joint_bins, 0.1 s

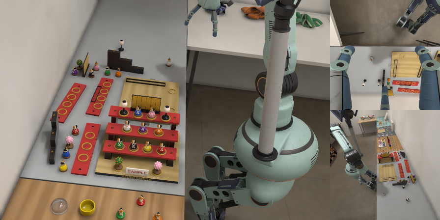R joints 26 1 100 5 70 -118, 367 -175 1043, 0 0 -100, 0 100 0, 142, tips 0 -82 147, 71 41 147, -71 41 147. Torso joints 171. Base. Camera -246 1273 1808, 36 -69 -63, -84 -54 11

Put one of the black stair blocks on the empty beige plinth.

129 127 129 128 128 127 255 128 128 128 128 128 128 128 128 128 128 143 137 128
